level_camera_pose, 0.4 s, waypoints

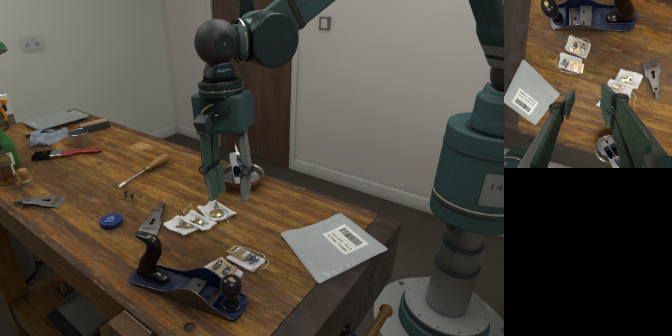R -55 405 719, 4 100 -6, -91 6 41, 58. Camera 526, -1 45 90, 100 2 0
R486601430504600494409506541058

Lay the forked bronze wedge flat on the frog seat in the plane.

R486611408504600497419505558058
